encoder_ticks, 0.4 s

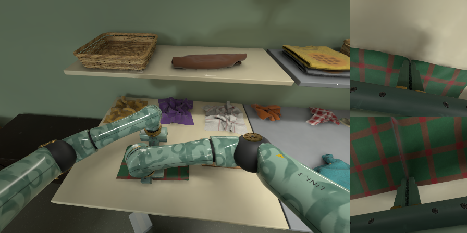R joints 69 -9 -102 84 84 -98 127, 343 122 841, 17 1 -98, 6 -100 0, 3. L joints 54 25 -66 86 88 -110 -89, 477 131 839, 1 0 -100, 5 -100 0, 2. Torso joints 368. Base. Head 6 46. Camera 136 8 1406, 69 7 -72, 10 -100 0
2830,1940,884,3005,3005,929,3493,3,2661,2328,1301,3028,3048,797,1039,2,368,0,0,2048,2112,2569

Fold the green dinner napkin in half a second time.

2874,1949,906,3058,3062,886,3523,3,2700,2345,1299,3071,3122,739,1100,3,368,0,0,2048,2112,2570
